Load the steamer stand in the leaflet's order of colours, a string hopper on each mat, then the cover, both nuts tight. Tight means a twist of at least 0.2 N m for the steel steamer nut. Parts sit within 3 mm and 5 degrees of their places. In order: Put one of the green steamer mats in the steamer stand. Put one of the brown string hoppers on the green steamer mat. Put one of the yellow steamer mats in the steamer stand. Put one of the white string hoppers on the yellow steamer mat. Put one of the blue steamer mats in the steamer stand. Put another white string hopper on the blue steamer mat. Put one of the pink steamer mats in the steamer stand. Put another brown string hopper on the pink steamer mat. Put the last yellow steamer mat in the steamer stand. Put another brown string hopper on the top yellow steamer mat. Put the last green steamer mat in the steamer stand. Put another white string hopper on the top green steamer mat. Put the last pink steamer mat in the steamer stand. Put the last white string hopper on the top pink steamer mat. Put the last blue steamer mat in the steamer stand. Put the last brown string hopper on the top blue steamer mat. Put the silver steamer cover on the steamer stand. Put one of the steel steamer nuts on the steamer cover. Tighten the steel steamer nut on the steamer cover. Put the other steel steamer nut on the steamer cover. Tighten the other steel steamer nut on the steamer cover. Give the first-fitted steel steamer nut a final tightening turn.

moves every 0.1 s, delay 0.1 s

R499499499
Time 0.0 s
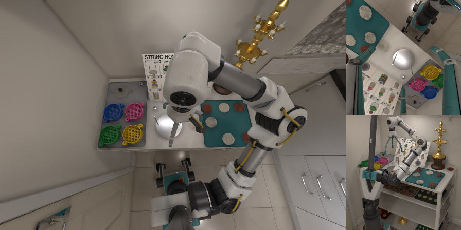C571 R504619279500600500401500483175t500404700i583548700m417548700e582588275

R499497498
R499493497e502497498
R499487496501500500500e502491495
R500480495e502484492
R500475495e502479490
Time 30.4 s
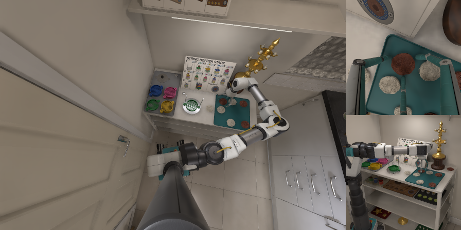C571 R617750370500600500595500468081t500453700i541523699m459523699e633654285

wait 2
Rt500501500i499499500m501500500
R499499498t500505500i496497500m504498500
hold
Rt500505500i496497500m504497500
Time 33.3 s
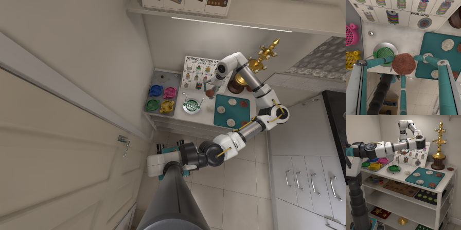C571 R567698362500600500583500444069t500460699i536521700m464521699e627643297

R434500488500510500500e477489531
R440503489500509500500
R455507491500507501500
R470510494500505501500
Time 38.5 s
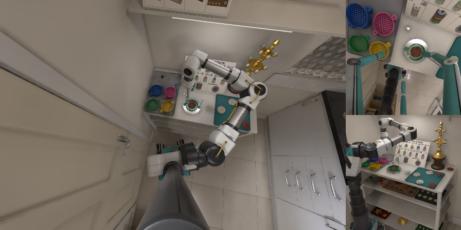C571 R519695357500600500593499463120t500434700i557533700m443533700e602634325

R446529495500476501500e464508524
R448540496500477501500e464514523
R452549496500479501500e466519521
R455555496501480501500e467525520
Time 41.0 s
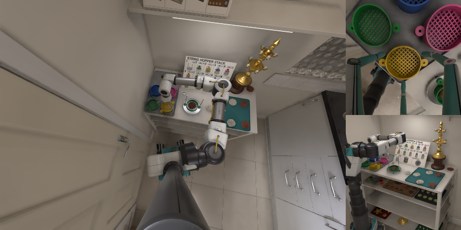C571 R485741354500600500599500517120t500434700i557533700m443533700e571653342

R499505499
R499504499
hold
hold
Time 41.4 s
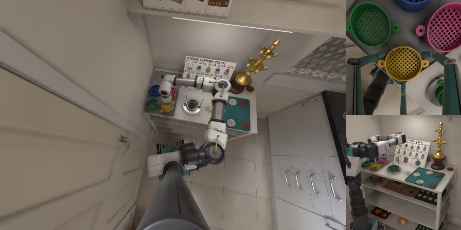C571 R485743354500600500599500517120t500434700i557533700m443533700e571654342

hold
Rt500505500i495497500m505497500
Rt500511500i491495500m509494500
Rt500502500i497498500m503498500
Rt500510500i487493500m513493500
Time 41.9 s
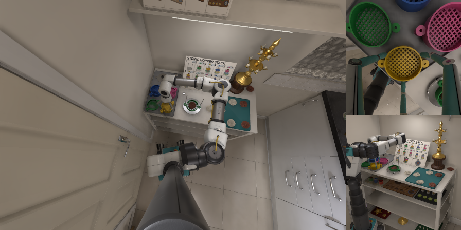C571 R485743354500600500599500517108t500440700i552530700m448530700e571655342

Rt500520499i475485498m526485498
Rt500527497i466481495m534480495
hold
Ri466480496
Rt500524498i466480495m534480495
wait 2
R499491498
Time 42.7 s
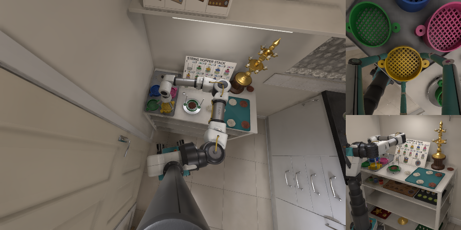C571 R485743354500600500599500517105t500443699i551530700m449530699e571655342

R499482498
R501466499
R503452499500502500500
R508441499500504500500
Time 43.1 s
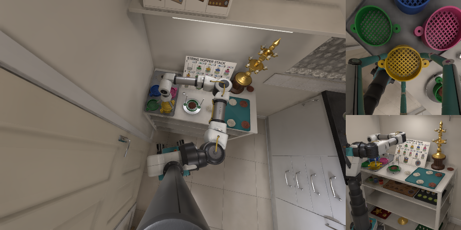C571 R485737354500600500599500517105t500443699i551530700m449530699e571652342

R512434499500506500500e516467493
R517432499500508500500
R521432500500510500500
R527435500499513500500
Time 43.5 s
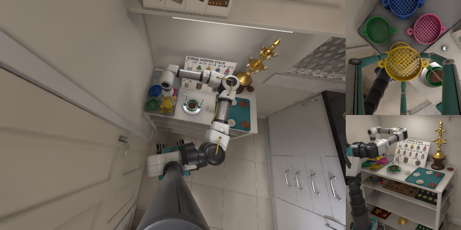C571 R489716354500600500599500510105t500443699i551530700m449530699e576642340

R534440501499515499500
R542451501500519499500
R547462501500522499500
R550477501500523499500e543493475
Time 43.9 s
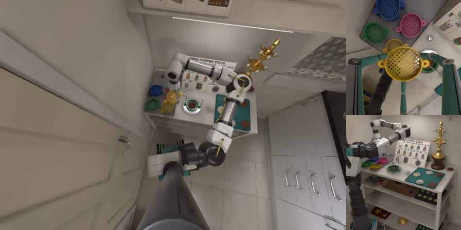C571 R501698355500600500600500492105t500443699i551530700m449530699e585634335

R552488501500524500500m535481495e544499473
R552497501499524500500e543503472
R552500501500524500500
R552502501500524499500
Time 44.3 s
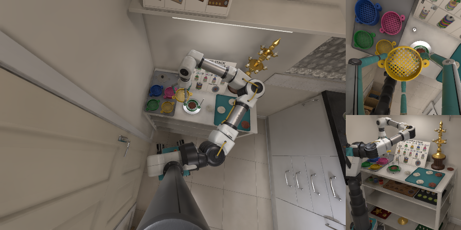C571 R515694356499600500595501469105t500443699i551530700m449531699e599633327

R552503501500524499500
R549504501499523499500
R544505501500521499500
R533509501500516499500
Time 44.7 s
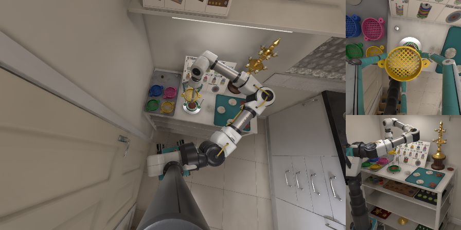C571 R534696357500600500582500442105t500443699i551530700m449531699e611636318

R522511500500511499500
R511509499i465481495m534480495
R504505499
hold
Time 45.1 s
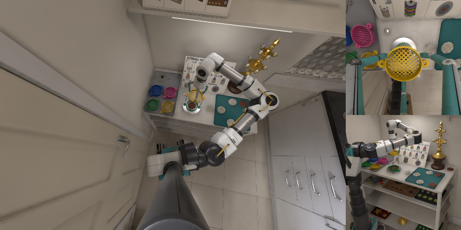C571 R541699357500600500574500433105t500443699i551530700m449531699e616638313

hold
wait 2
R498501499
R498503500
R498505500
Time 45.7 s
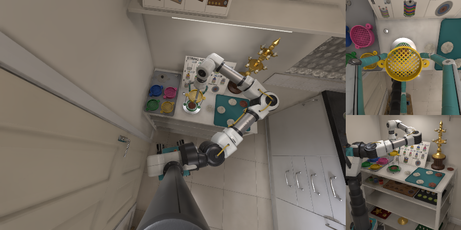C571 R541700358500600500574500433105t500443699i551530700m449531699e616639313

R498505499
R499505499
R499505498
R499506498
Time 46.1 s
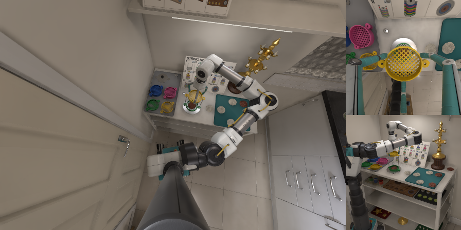C571 R541702358500600500574500433105t500443699i551530700m449531699e616639313

R499505498
R499503499
R499501499
hold
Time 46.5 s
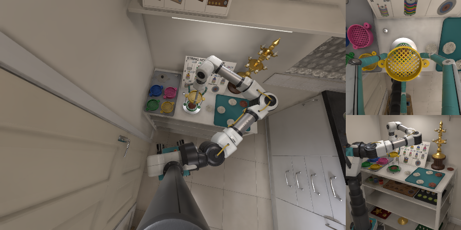C571 R541704358500600500574499433105t500443699i551530700m449531699e616640313

hold
hold
R499507499
R499517499i465482495
R499531499e504509497
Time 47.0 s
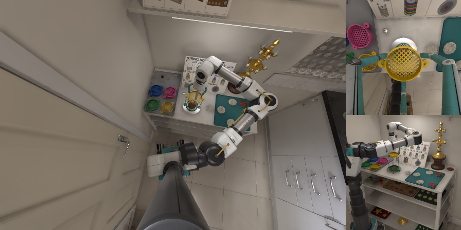C571 R541705358500600500574500433105t500443699i551530700m449531699e616640313

R499541499
R499547498
R499550498
R499550498
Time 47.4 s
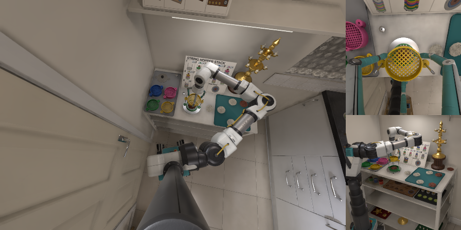C571 R541718358501600499574499433105t500443699i550531700m449531699e617643313

R499550498
R499544499
R499536499
R499526499e500507500
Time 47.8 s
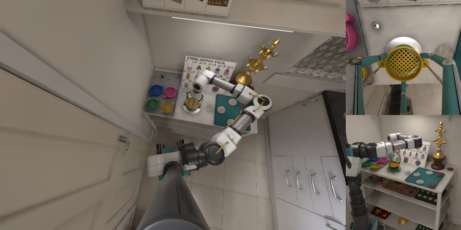C571 R541734358501600499574499433105t500443699i550531700m449531699e616649313

R499517498
R499509498
Rt500518500i474486498m526486498
R500501499t500506500i491495500m509495500
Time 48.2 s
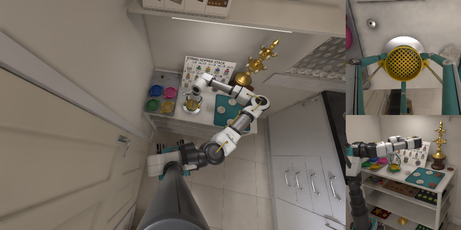C571 R541740358500600500574499433105t500443699i550531700m449531699e616652314

Rt500499500i501500500m499500500
Rt500499500i501501500m499500500
Rt500499500i501501500m499501500
R499499499t500498500i502501500m499501500
Rt500493500i504502500m496502500
Rt500494500i504501500
Rt500497500i502500500m498500500
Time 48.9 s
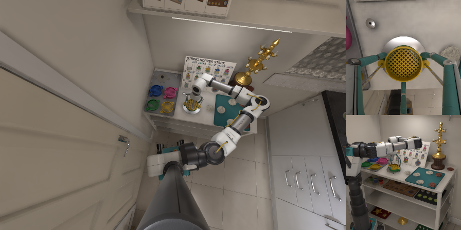C571 R541741358500600500574500433114t500437699i554533700m445533699e616652314

Rm501499500
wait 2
R499491499
R500482498
R500470498
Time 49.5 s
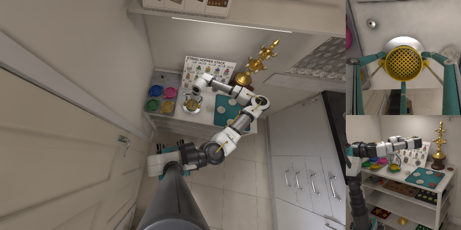C571 R541740358500600500574500433118t500434699i556533700m444533699e616652314

R500460498
R499448499
R499438499
R498431499
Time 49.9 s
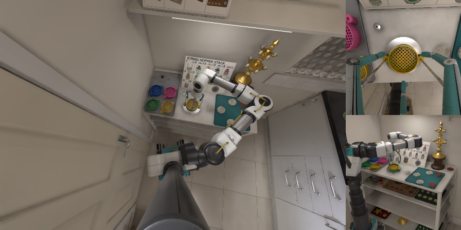C571 R541729358500600500574500433118t500434699i556533700m444533699e617649313

R499429499t500504500i498498500m503498500e501475496
R505434498500499500500t500510500i493496500m507496500
R513442497500496500500t500513500i490494500m511494500
R529458494500492500500t500513500i490494500m511494500
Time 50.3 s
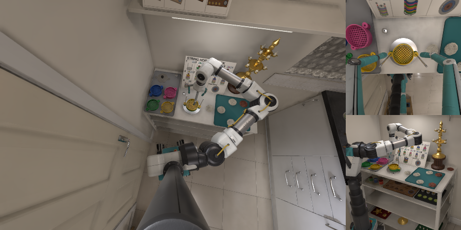C571 R542705358500600500574500433105t500442699i551530700m449530699e617641312

R545474492500487500500t500506500i491495500m504497500
R559488490500483500500t500504500i496497500m504497500
R566497489500481500500t500503500i497498500m504498500
R567507489500481499500t500511500i489494499m514492499
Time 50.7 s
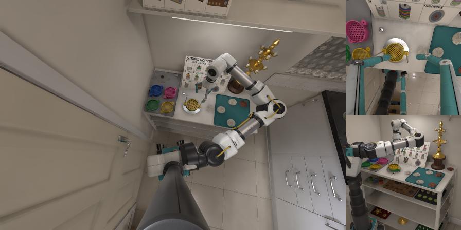C571 R557696356499600501583501445085t500452699i542524700m457524699e624640303

R565518490500481499500t500501500i498499500m502499500
R555534491500484499500i502501500m497501500
R544548492500487499500
R529559494500491499500
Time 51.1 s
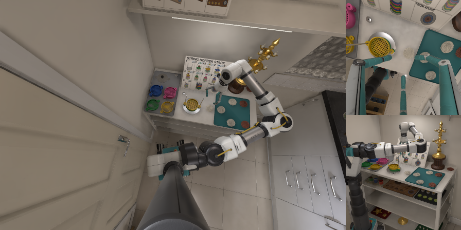C571 R577704354499600500593501462078t500454699i539523699m461522699e632646288

R516565497m499501500
R507568498
R502568498
R501561498
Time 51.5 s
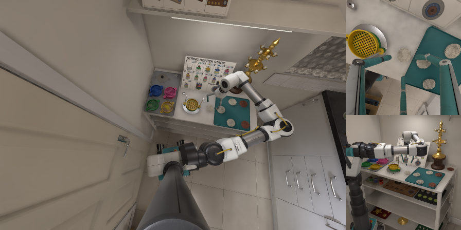C571 R582725353500600500595500468080t500454699i540523699m459523699e635651281

R500552498
R500540498
R499531498
R499519498
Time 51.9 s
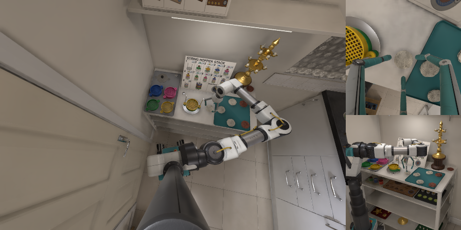C571 R583742352500600500595500468081t500454699i540523699m459523699e635654282

hold
hold
hold
hold
R499499499
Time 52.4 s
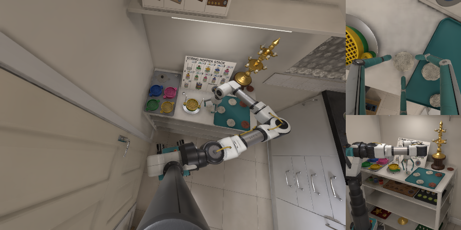C571 R583746352500600500595500468081t500454699i540523699m459523699e635654282

R500500500
R501502500
R501504500
R501505499
R500505499
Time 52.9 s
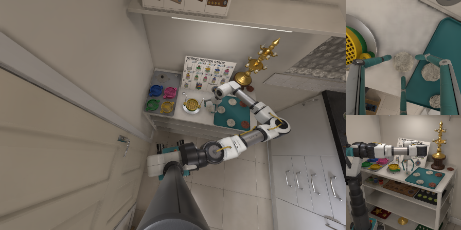C571 R583747353500600500595500468081t500454699i540523699m459523699e635654282

R500505499
R499506499
R499506499
R499506499
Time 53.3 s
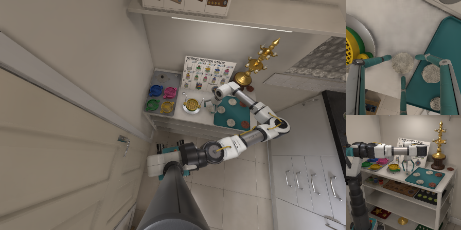C571 R583749353500600500595500468081t500454699i540523699m459523699e634655283

R499505499
R499503499
hold
hold
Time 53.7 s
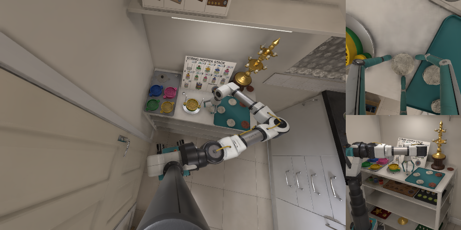C571 R583751353500600500595500468081t500454699i540523699m459523699e634655283

Rt500503500i498499500m502499500
Rt500505500i496498500m504498500
Ri496498500
Rt500505500i496498500m504498500
Rt500500501i499500500m500499500
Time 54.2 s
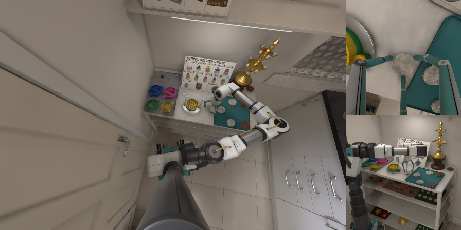C571 R583751353500600500595500468073t500458699i537521699m462522699e634655283

Rt500504500i494497500m506497500
Rt500507499i491494499m509495499
hold
Rt500508499i491494499m509495499
Rt500507499
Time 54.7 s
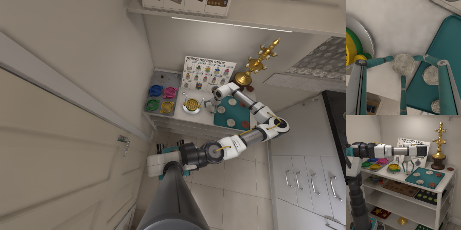C571 R583751353500600500595500468069t500460699i535521700m464521699e634655283

Ri491494498
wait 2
R499492499
R499483499
R499467499
R499454499
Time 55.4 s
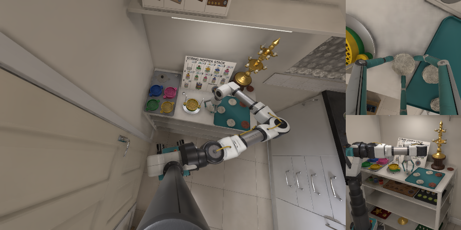C571 R583748353500600500595500468069t500460699i535521699m464521699e634655283

R499443499
R498436499
R498432498
R497430499
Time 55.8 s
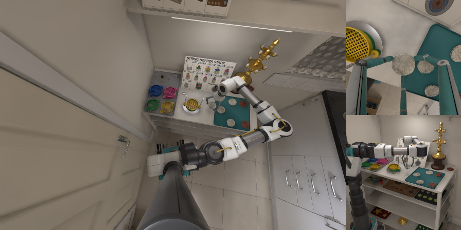C571 R583730353500600501595500468069t500460699i535520699m464521699e635653280

R494430499499501500500
R488432500499503500500
R477438501499506500500
R465446503500510499500
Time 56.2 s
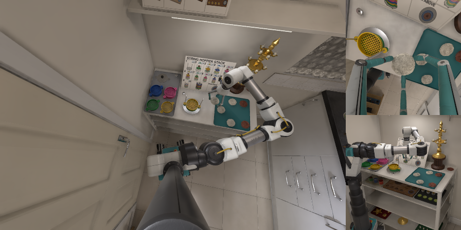C571 R581708353499600500594501466069t500460699i535520699m464521699e634650282

R451460505500513499500
R441474506500516500500
R434488506499518500500e476475540
R433497507500519500500e473473540
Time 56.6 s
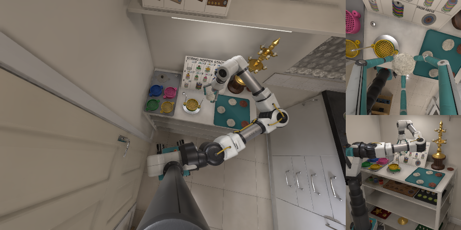C571 R566696355500600500588500453069t500460699i535520699m464521699e629647294

R436503506500518500500e471475538
R442507505500516500500
R457512504500512501500
R472513502500508501500
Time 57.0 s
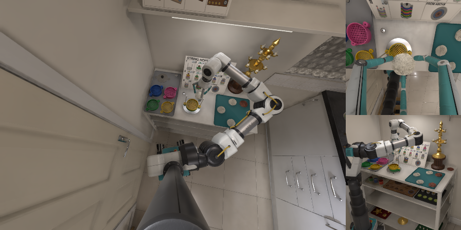C571 R548697357501600500578499438069t500460699i535520699m464521699e620639308

R486511500
hold
hold
hold
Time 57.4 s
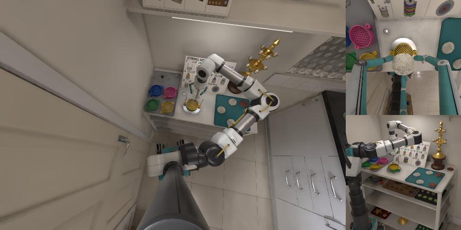C571 R542701358500600500574500433069t500460699i535520699m464521699e617639312

hold
R499507499
R498516499
R498531499
R499542499
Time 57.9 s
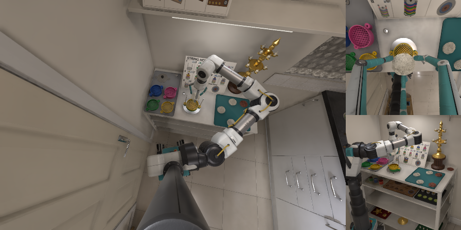C571 R541703358500600500574500433069t500460699i535520699m464521699e617639312

R499551499
R499554499
R499555498e501517500
R499553498501500500500
